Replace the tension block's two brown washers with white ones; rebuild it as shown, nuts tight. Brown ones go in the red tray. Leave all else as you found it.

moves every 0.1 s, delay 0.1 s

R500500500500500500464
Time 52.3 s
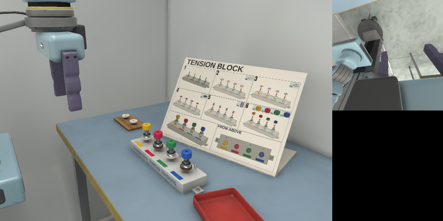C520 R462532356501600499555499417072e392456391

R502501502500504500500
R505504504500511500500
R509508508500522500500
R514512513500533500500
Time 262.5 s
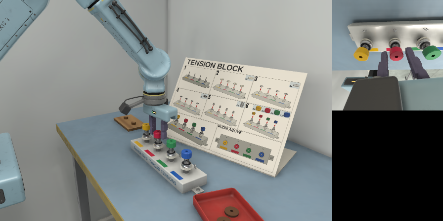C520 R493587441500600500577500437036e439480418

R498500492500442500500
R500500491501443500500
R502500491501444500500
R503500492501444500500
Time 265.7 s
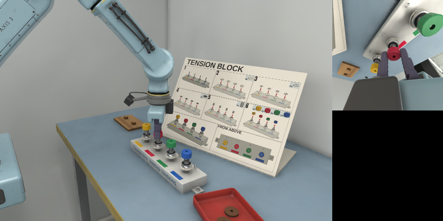C520 R497587442500600500482500402026e438481428

R506501496499558500500
R504501495499558500500
R503501494499558500500
R502501493499558501500
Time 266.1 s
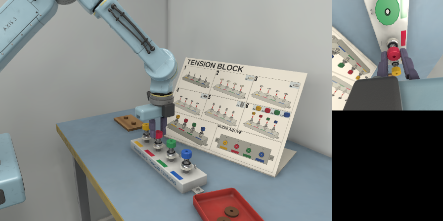C520 R499587440500600501413501451025e437484436

R501501493499558501500
R499501493499558501500e497507519
R498501493499558501500
R496501494499558501500
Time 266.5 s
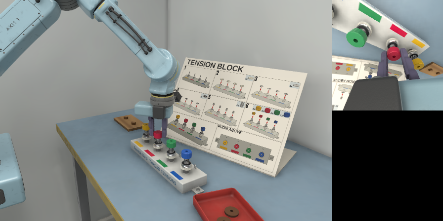C520 R500587437501600501407500536026e436486445

R495500495499557501500
R494500496499558501500
R494500497499558501500
R493500499499558500500
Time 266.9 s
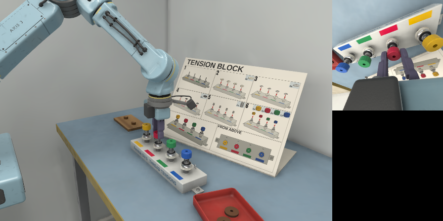C520 R498587436500600500468500595026e434491455

R493500500499557500500
R495500501499546500500
R497500501499531500500
R499500501500516500500
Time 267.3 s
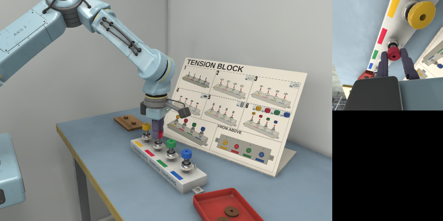C520 R495587436500600500540500592025e431498466

R499500500
hold
hold
R499500500500501500511
hold
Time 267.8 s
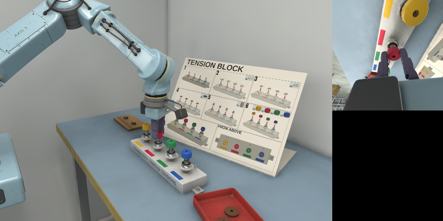C520 R495587436500600500547500588025e431499467

R500500500
hold
hold
hold
R499493498
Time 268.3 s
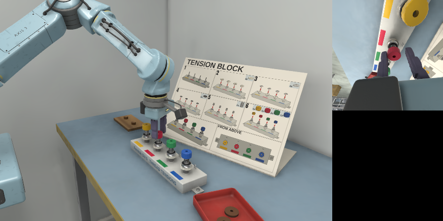C520 R495587436500600500548500588036e430499467

R498484497
R497472497500498500500
R496466497500493500536
R488466492500480500500
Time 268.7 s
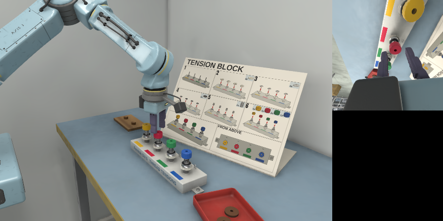C520 R494581435500600500547500588036e428495466

R479472487500467500500e478460472
R473474483500460500500
R473474482500459501500
R479481487500468501500
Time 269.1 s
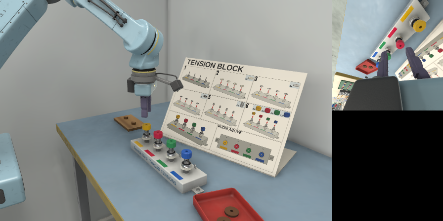C520 R486567429501600500505500600041e419479455

R487489492500480500500
R494495497500490500500
hold
hold
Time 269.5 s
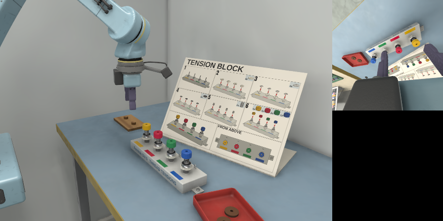C520 R480561425501600500471500596072e412471446

hold
hold
hold
hold
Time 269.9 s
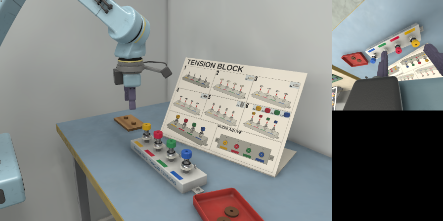C520 R480562425500600500471500596072e412471446

hold
hold
hold
hold
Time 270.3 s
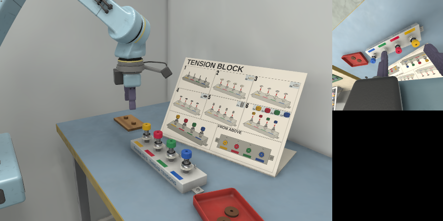C520 R480562425500600500471500596072e412471446

hold
hold
hold
hold
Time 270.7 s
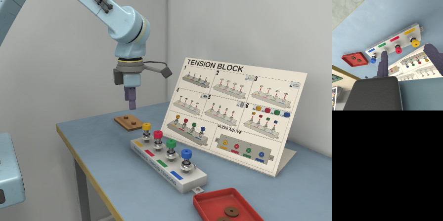C520 R480562425500600500471500596072e412471446

done
